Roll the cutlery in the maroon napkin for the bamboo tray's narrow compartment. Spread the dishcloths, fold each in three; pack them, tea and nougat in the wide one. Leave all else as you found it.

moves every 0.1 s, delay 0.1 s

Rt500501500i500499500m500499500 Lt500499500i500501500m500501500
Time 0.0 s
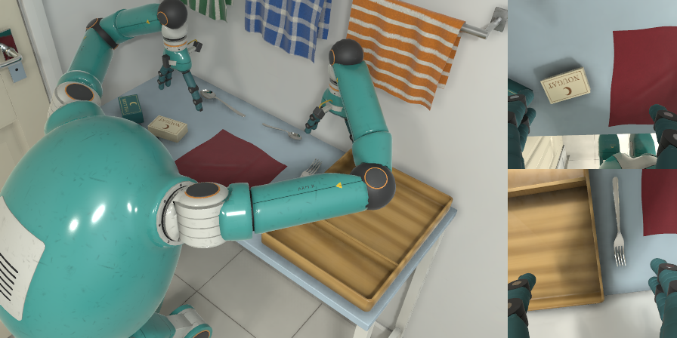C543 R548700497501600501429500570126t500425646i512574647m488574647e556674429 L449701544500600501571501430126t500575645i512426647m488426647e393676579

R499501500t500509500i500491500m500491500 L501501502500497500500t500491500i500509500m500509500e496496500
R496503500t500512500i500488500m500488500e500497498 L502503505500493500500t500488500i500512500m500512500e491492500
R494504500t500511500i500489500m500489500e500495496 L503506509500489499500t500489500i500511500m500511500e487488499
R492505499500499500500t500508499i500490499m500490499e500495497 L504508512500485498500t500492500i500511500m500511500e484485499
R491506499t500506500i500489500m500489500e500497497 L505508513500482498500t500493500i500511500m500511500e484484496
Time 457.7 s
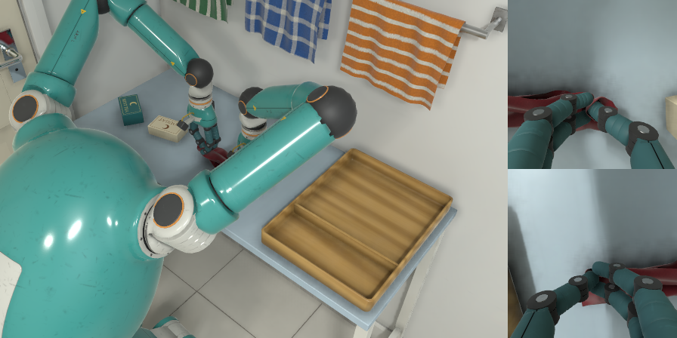C543 R498729491500600500424500565000t500499644i512508647m488503645e532635435 L464729521500600500424500565000t500504646i512493647m488492647e406631545

hold
hold
hold
hold
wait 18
R499501499 L500501499
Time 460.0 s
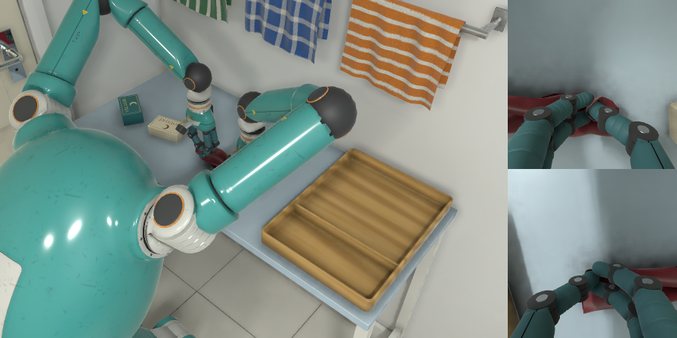C543 R498731490500600500424500565000t500499644i512508647m488503645e533635435 L464731520500600500424500565000t500504646i512493647m488492647e407632545

R498503498 L499503498
R498504497 L497504497500500499500
R498504496 L497504497
R497503496 L497504497
R497503496 L497504496
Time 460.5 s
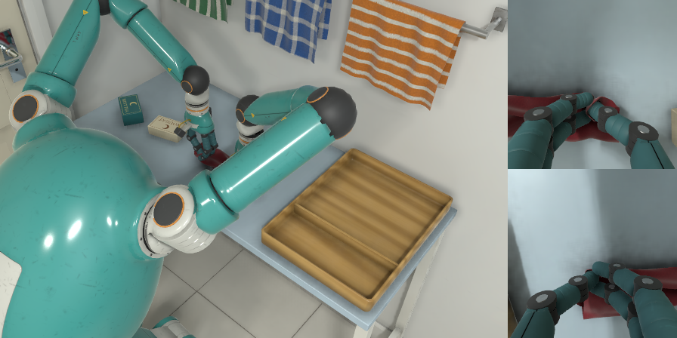C543 R497732489500600500424500565000t500499644i512508647m488503645e533635435 L463732519501600500424500565000t500504646i512493647m488492647e407632545

R497504497 L496503496
R497504497e498498501 L497503497e503495494
R497503496e498497500 L497504497e505491491
R497503496e499498500 L497504496e505492492
R498503498e497496502 L498503497e504493493
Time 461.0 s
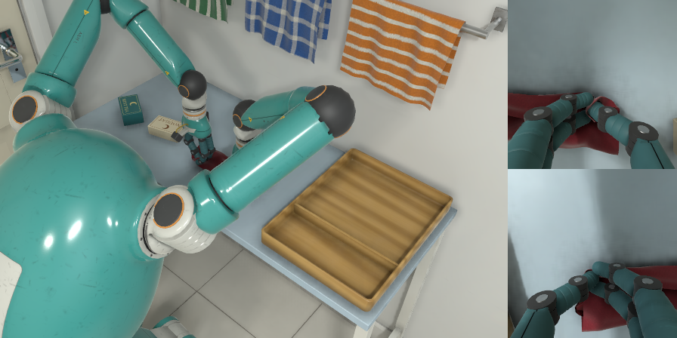C543 R495734487500600500424500565000t500499644i512508647m488503645e532635436 L461734517501600500424500565000t500504646i512493647m488492647e408630543

R498503498e494493502 L498503498e504495494
Re496494501 Le502497496
hold
hold
hold
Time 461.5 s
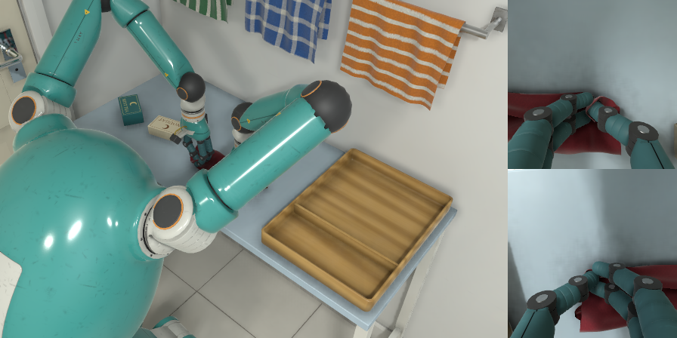C543 R495735486500600500424500565000t500499644i512508647m488503645e530633437 L460735516500600500424500565000t500504646i512493647m488492647e410627540

hold
hold
L500500500500499500500
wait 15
R499500501
Rt500500498i500498498m500501499 L501500499t500497497i500503498m500503498
R499500501t500487501i500508500m500512501 Lt500511499i500492499m500492499
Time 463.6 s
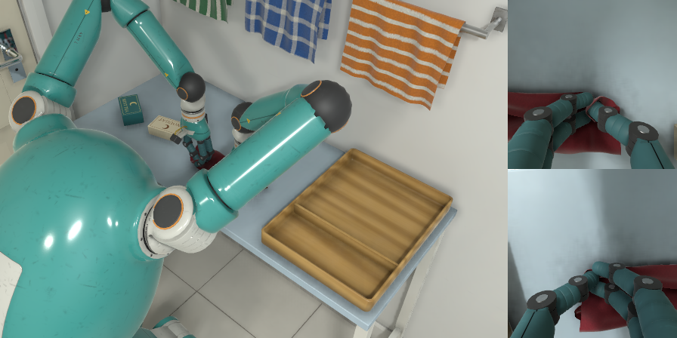C543 R495735486500600500424500565000t500499644i512508647m488503645e530633437 L460735516500600500424500564000t500504646i512493647m488492647e410627540

R498500501t500478501i500515500m500520501 L501500499500500501500t500520500i500485500m500485500
R498499501t500478502i500515501m500519502 L501500499t500521501i500483501m500484501
R499499501t500487501e498497501 L501500499t500513501i500489501m500489501
Re498497501 Lt500505500i500495500
R500500501m500502500 Lm500497500
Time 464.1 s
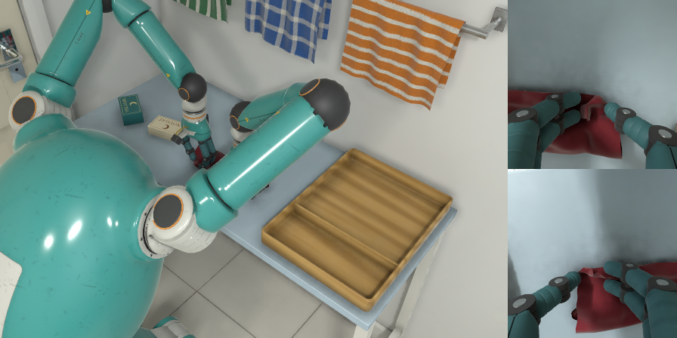C543 R494735487500600500424500565028t500477645i512522647m488522647e529633438 L461735515500600500424500564029t500524646i512477647m488478647e411628540

Lm500499500
hold
hold
R498500499e498496500 L499500498
R497500497e493492501 L498500497e502495495
R495501496500500501500e489488502 L497501495e504490491
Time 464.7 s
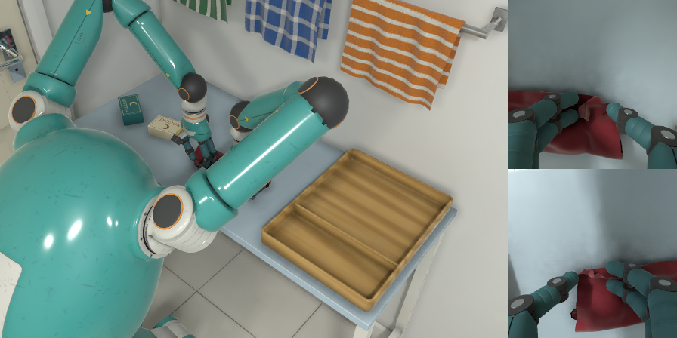C543 R493735487500600500424500565031t500475646i512524647m488523647e529632438 L461735515500600500423500564032t500525645i512476647m488476647e411627540

R494501495e487486504 L496501493e505489487
R494500495e486486504 L495500492500501500500e505489487
R494500495e486487504 L495500492e504490487
R494500495e487488504 L495500493e504490487
R494500494e487489504 L495500493e504491488
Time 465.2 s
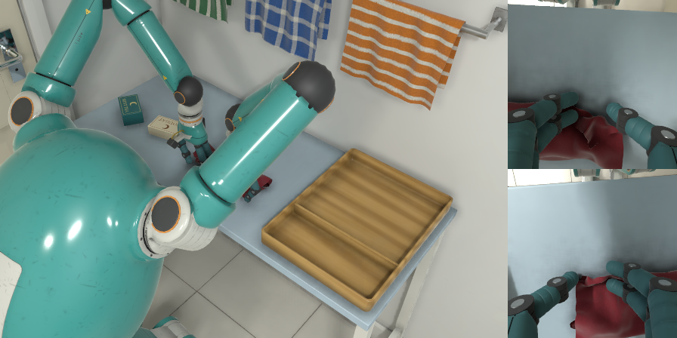C543 R490735484499600500424499565031t500475646i512524647m488524647e522625440 L459736511500600500424500565032t500525645i512476647m488476647e413622533

R494500495e487489504 L496500492e504492488
R494501495e487491503 L496501493e504493489
R495500495500499500500e491493502 L496500494
R496500496e495496501 L497500495499501500500
R497500498e497498501 L498501497
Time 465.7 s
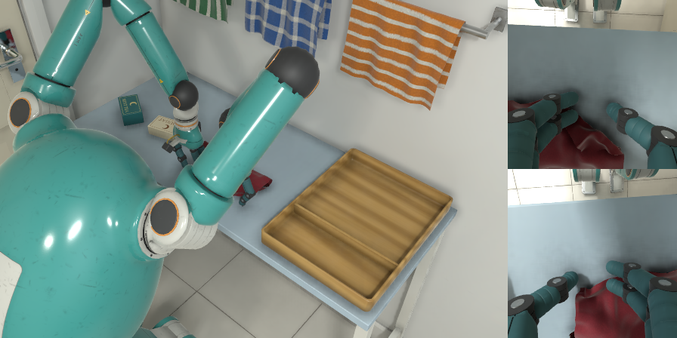C543 R487735481499600500424500565031t500475646i512524647m488524647e515619442 L456736508500600500424500565032t500525645i512476647m488476647e415618527

R498501499 L499501498
R499500499
L500500499
R500500500
hold
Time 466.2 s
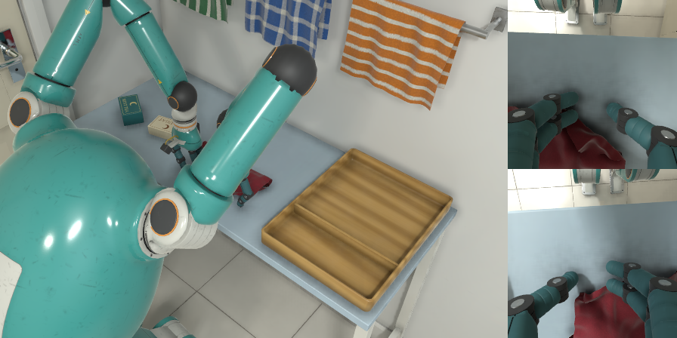C543 R486735480499600500424500564031t500475646i512524647m488524647e514619442 L456736506500600499425500566032t500525645i512476647m488476647e415618527

hold
hold
R498490498500496500500t500492500i500508500m500508500e509501489 L498489498500504500500t500509500i500491500m500492500e488500509
R498480498501491499500t500484500i500516500m500516500e517503480 L496478496501509499500t500517500i500483500m500483500e478500516
R499480500501486499500t500481500i500519500m500519500e521509481 L497479498502513499500t500519500i500481500m500481500e478506520
R501486501500483500500e523515486 L500486501501517500500e484514523
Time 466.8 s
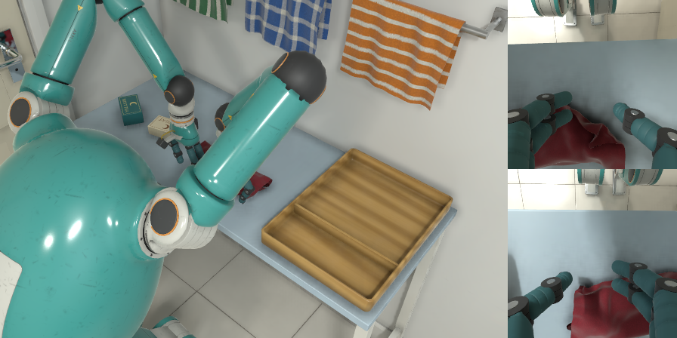C543 R486730480500600501418500557051t500465646i512533647m488533647e518619438 L455730505501600500431500572053t500536646i512466647m488466647e410618531

R503490504500482500500e523519490 L503490504500519501500e488519525
R504491506500481500500e521521493 L505491505500519500500e490521524
R504492506500481500500e519522495 L506492505500519500500e492523522
R505493507500481500500e517522497 L507493507500519500500e495523520
R506495508500481500500e514519499 L507495508500519500500e496520516
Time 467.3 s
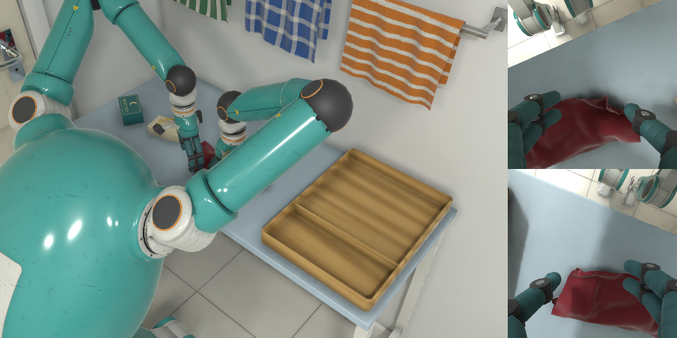C543 R487724483500600501403500524071t500455646i512544647m488543647e530629432 L457724508501600501461500592072t500545645i512456647m488456647e404628543

R506496509500481500500 L507496508500518500500e499514509
R505497509500481500500 L507497507501518500500
R505498509500482500500 L507498507501519500500
R505500508500482500500 L507499507500519500500
R504500508500481500500 L507500507500519500500
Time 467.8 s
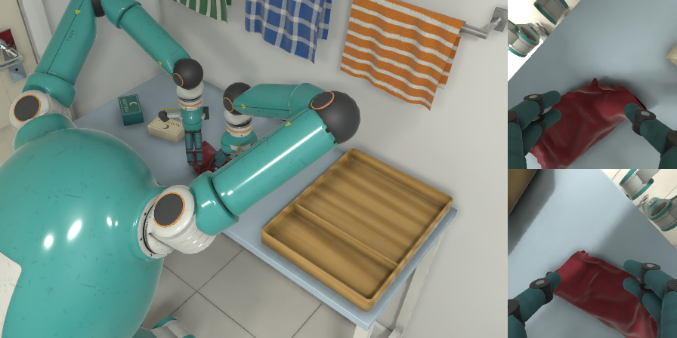C543 R490723487500600500401500489072t500455646i512544647m488544647e534636433 L461722512501600501496499600073t500545645i512456647m488456647e403635549

R504500508501481500500 L506500506500519500500
R505500508501481500500 L506500506500519500500
R505500509500481500500 L507500507501518500500
R505500509500482500500 L507500507501518500500
R505500509500482500500 L507500507500519500500
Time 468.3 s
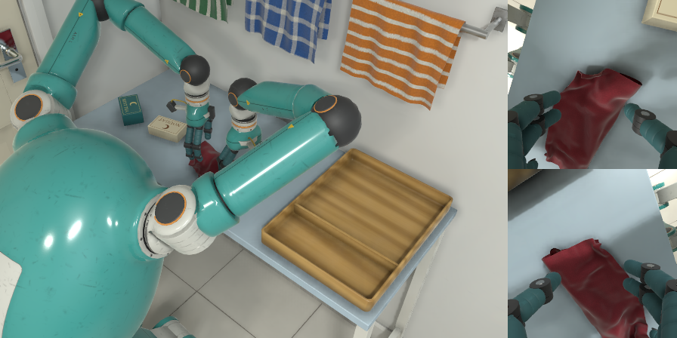C543 R493723492500600500411500454072t500455646i512544647m488544647e535639434 L464722516501600501532499595073t500545645i512456647m488456647e403638551

R505500509500481500500e499502505 L506500506500519500500e502503501
R504500509501483500500 L506500506500517500500
R504500508501485499500 L505500505500515500500
R503500506500488499500 L505500504500512500500
R502500504500492500500 L503500503500508500500
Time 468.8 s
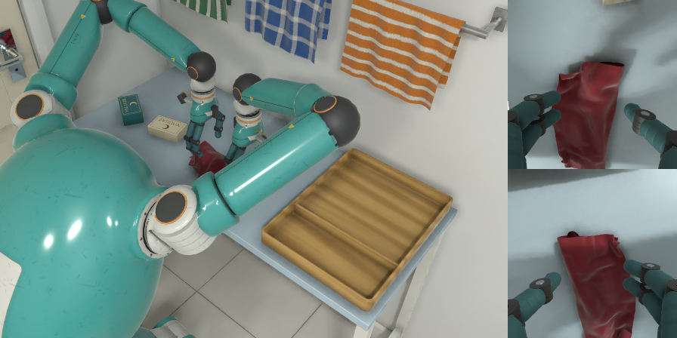C543 R495722497500600501431501428072t500455646i512544647m488544647e535641437 L468722519501600501560499580073t500545645i512456647m488456647e404641552

R501500502500496500500 L501500502500504500500
R501500501
hold
hold
Rt500503500i500497500m500497500 L501500500t500499500i500501500m500501500
R499501502t500504500 L502501500t500495500i500503500m500503500
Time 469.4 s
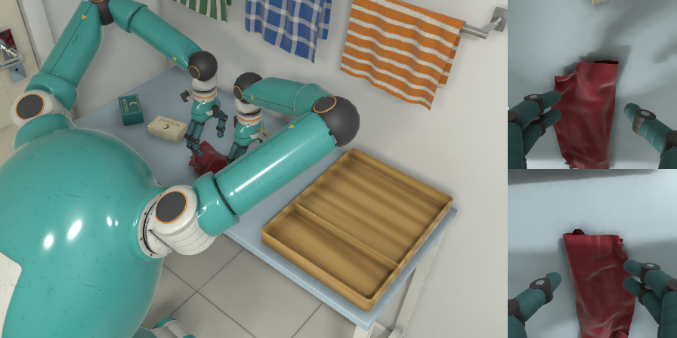C543 R496723498500600500435501424072t500455646i512544647m488544647e535642437 L468722520501600500565499576072t500545645i512456647m488456647e405642552

R499503503500500501500t500502500m500498500 L503503499t500499500i500501500m500501500
R499504504t500504500i500497500m500497500 L504504499500500501500t500499500i500501500m500501500
R499504504t500500499i500499500m500499500 L505504499
R499504503499500500500t500499500 L504504499
R499504503t500499500i500501500m500501500 L504504499499500500500
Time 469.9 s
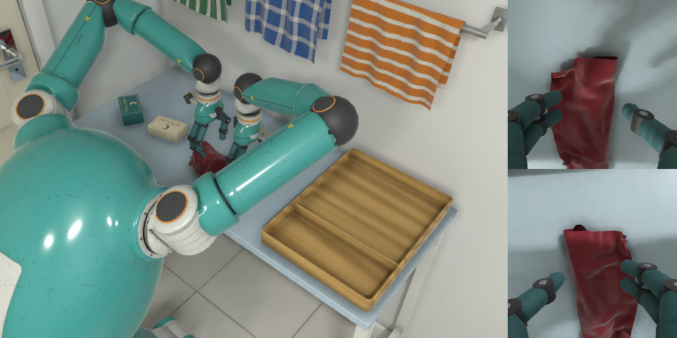C543 R495724500500600500435500424064t500459645i512540647m488540647e535643439 L470724519500600500565500576069t500543645i512458647m488458647e407643552

R499504503 L504504500
R499504503500499501500 L503504500
R499504503 L503504499
R499504503499500500500 L504505499499500501500
R500504503 L503505499
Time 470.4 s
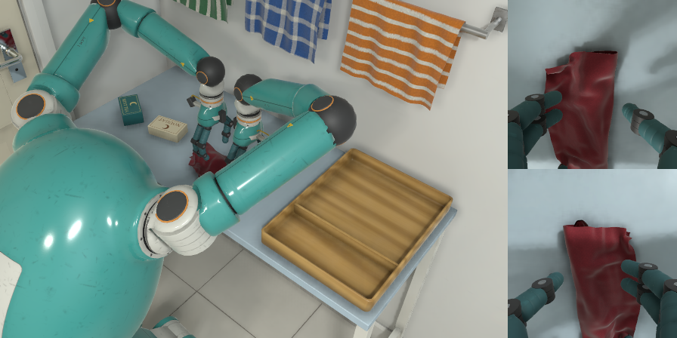C543 R495726501499600499435499424066t500458645i512541647m488541647e535644441 L472726519499600499565501576069t500543645i512458647m488458647e409644551

R500505503500500501500 L502505500
R499505502500500501500 L502505500
R499505501 L502505500
R500505501499500500500 L501505500499501501500
R500505501 L501506500
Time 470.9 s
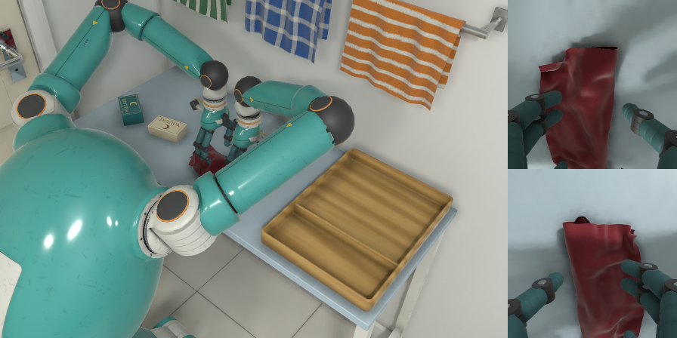C543 R494729502498600498435497424066t500458645i512541647m488541647e534646443 L473729519498600498565502576069t500543645i512458647m488458647e411646551

R500506501 L501506500
R500506500 L500506500
R500505500 L500506500
R500505500 L500505500
R500505500 L500505500
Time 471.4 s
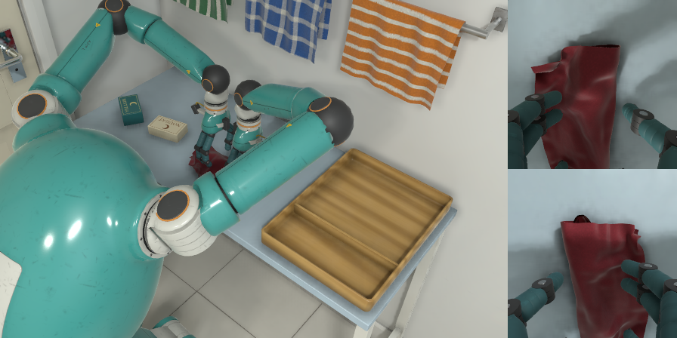C543 R494732503498600498435497424066t500458645i512541647m488541647e534648445 L474732519498600498565503576069t500543645i512458647m488458647e412648552

R500505499 L500506500
R500506500 L500506500
R500505500 L500505500
R500504500 L500504500
hold
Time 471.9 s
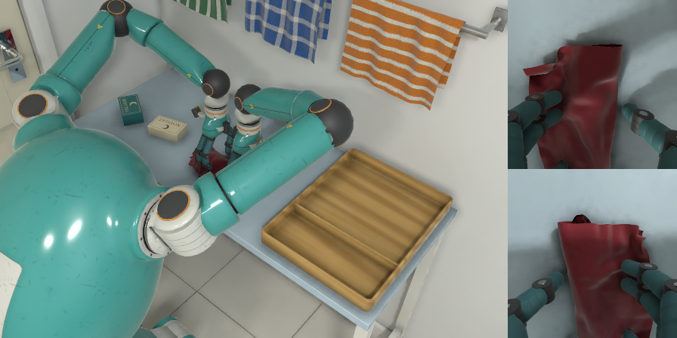C543 R494735502498600497435497424066t500458645i512541647m488541647e534649445 L474735519497600498565503576069t500543645i512458647m488458647e413650552

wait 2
Rt500505500i500495500m500495500 Lt500495500i500505500m500505500
R501501501500500501500 L500501500
Rt500505500i500495500m500495500 Lt500495500i500505500m500505500
Rt500505500i500495500m500495500 Lt500495500i500505500m500505500
Rt500505500i500495500m500495500 Lt500495500i500505500m500505500
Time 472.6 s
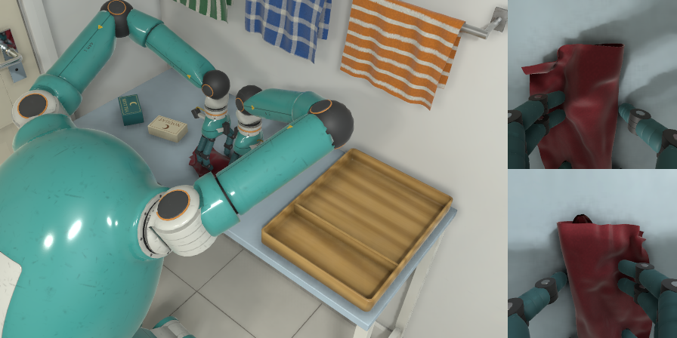C543 R495736503497600497435496424057t500463646i512537647m488537647e535650445 L474736519498600498565503576060t500539645i512462647m488462647e413650552

Rt500505500i500495500m500495500 Lt500495500i500505500m500505500
Rt500505500i500494500m500494500 Lt500495500i500505500m500505500
Rt500505500i500494500m500494500 Lt500495500i500505500m500505500
Rt500505500i500494500m500494500 Lt500495500i500505500m500505500
Rt500505500i500494500m500494500 Lt500495500i500505500m500505500
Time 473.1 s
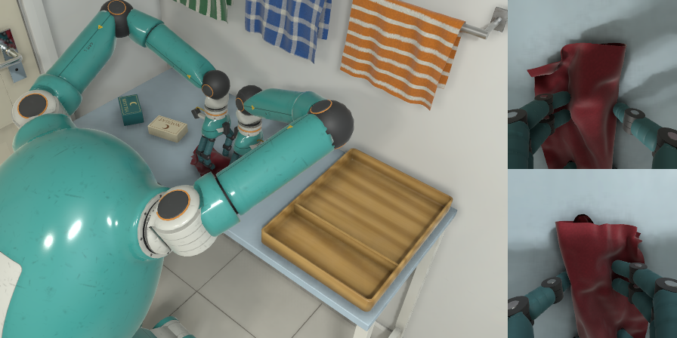C543 R495736503497600498435496424042t500470646i512529647m488529647e535650445 L474736519498600498565503576047t500532646i512468647m488468647e413650552

Rt500505500i500494500m500494500 Lt500495500i500506500m500505500
Rt500505500i500494500m500494500 Lt500495500i500506500m500505500
Rt500505500i500494500m500494500 Lt500494500i500506500m500505500
Rt500505500i500494500m500494500 Lt500494500i500506500m500505500
Rt500505500i500494500m500494500 Lt500494500i500506500m500505500
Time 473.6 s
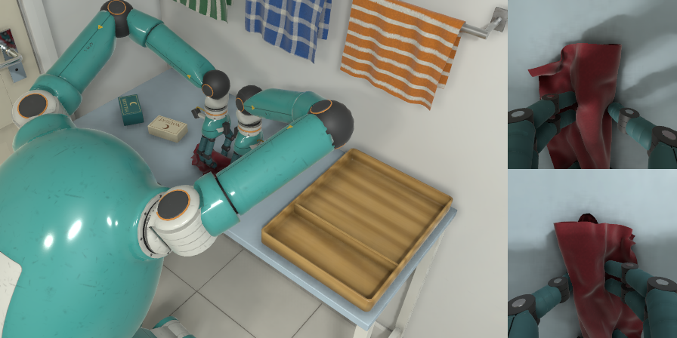C543 R495736503497600498435496424027t500477646i512521647m488521647e535650445 L474736519498600498565503576034t500526646i512475647m488475647e413650552

Rt500505500i500494500m500494500 Lt500494500i500506500m500506500
Rt500505500i500494500m500494500 L500501500t500494500i500506500m500506500
Rt500506500i500493500m500494500 L500501500499500500500t500493499i500507499m500506499
Rt500506499i500493499m500493499 Lt500500499i500507499m500507499
Rt500500499i500493499m500493499 Li500501499m500506499
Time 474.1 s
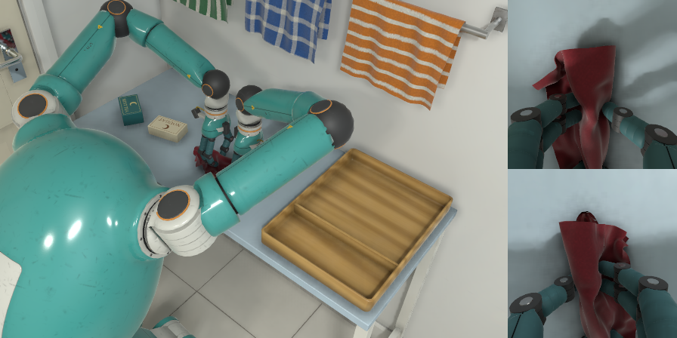C543 R495735503497600498435496424013t500483646i512513647m488513648e535650445 L474736519498600497565504576021t500519646i512482647m488481647e413650552

Ri500493499m500493499 Lm500506500
Rm500493499 Li500498500m500506500
Ri500494500m500493499 Li500500501m500501500
Rt500501500i500495500m500493499 Lt500496499i500503499m500503498
Rt500501500i500495500m500493499 Lt500493499i500505499m500505498
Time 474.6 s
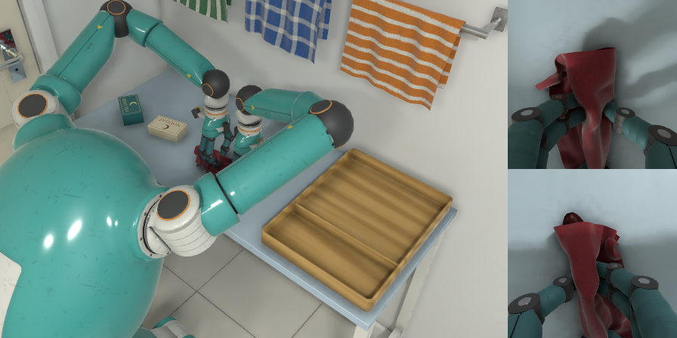C543 R495735503497600498435496424008t500482646i512505647m488508648e535650445 L474736519498600497565504576020t500522645i512484646m488485648e413650552

Rt500504499i500497499m500495498
Rt500508497i500495497m500495497 Lt500495499
Li500503500m500504499
Rt500507498 Lt500495499
hold
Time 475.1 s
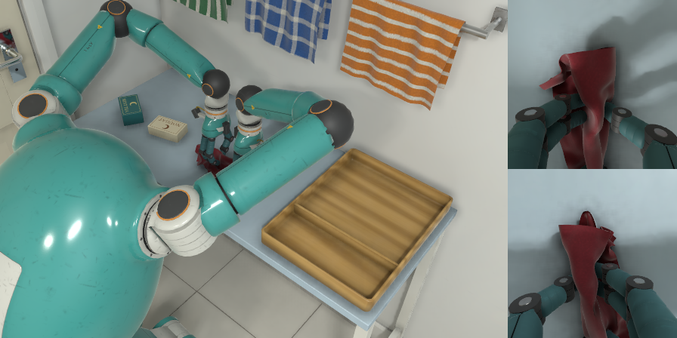C543 R495735503497600498435496424002t500483645i512501646m488503646e535650445 L474736519498600497565504576014t500518645i512488646m488487646e413650552

Lt500495498m500505498
Li500503499m500505499
Lt500495498
hold
hold
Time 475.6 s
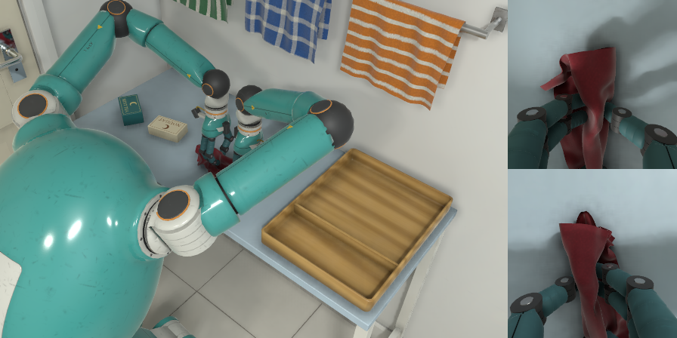C543 R495735503497600498435496424000t500484645i512501646m488503646e535650445 L474736519498600497565504576013t500518645i512489646m488487647e413650552

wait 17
Rt500507497i500496498m500495498 Lt500493498i500503499m500506498
R500500500t500508497i500495498 L500500500t500492498i500504499
R500499500500500499500m500494498 Lm500507498
L500500500501499500500t500492497
Lt500492497i500504499
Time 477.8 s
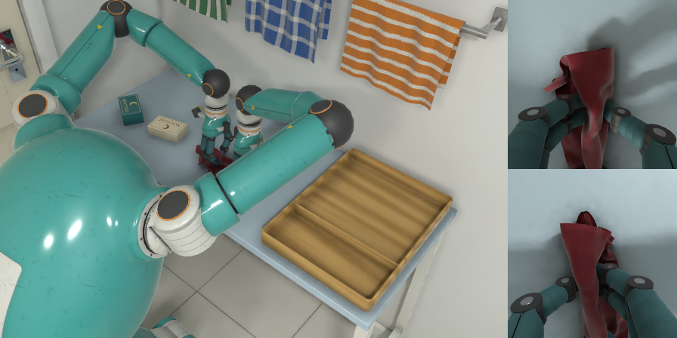C543 R495735503498600498435497424000t500485645i512501646m488503646e535650445 L474735519498600497565504576011t500517645i512490646m488488647e413650552

Lt500492497
hold
Lm500508497
hold
hold
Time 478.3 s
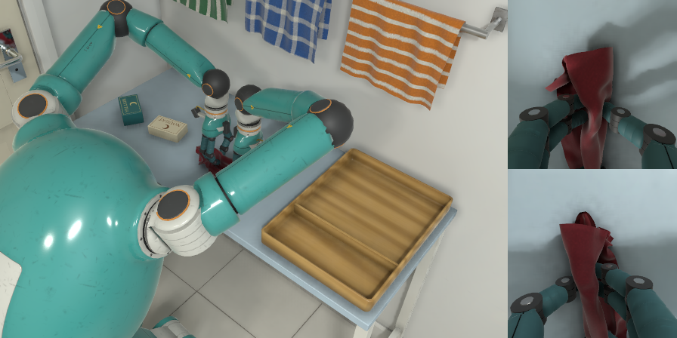C543 R495735503498600498435497424000t500485645i512500646m488502646e535649446 L474735519498600498565503576010t500517645i512491645m488488647e413650552

hold
hold
hold
hold
hold
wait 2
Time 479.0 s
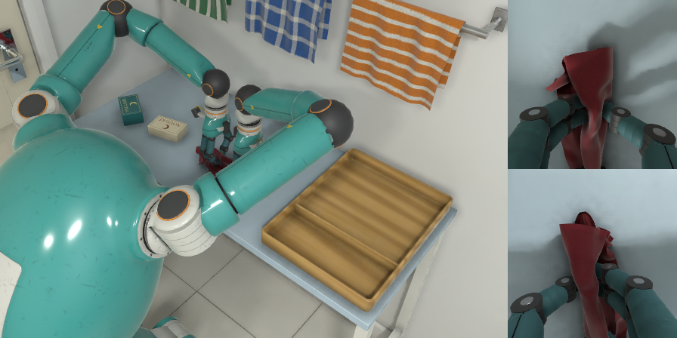C543 R495735503498600498435497424000t500485645i512500646m488502646e535649446 L474735519498600498565503576010t500517645i512491645m488488647e413650552

hold
hold
hold
hold
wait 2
R501498500t500509497i500494497m500494497 L500499500t500491496i500504498m500508497
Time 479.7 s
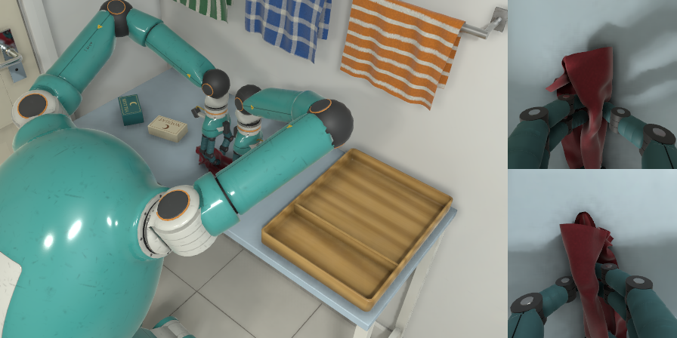C543 R495735503498600498435497424000t500485645i512500646m488502646e535649446 L474735519498600498565503576010t500517645i512491645m488488647e413650552

R501497500t500511496i500493497m500492497 L500498500t500489496i500505498m500510497
R500496500i500493496m500492496 L500497501t500489496i500505498m500509497e498495499
R500495500t500511495i500493496 L499496501t500494498i500502499m500506498
R500495500m500492496 L500495500t500493498i500504499m500507498
R500495500i500493497e498494499 L500494500t500494498i500503499m500506498
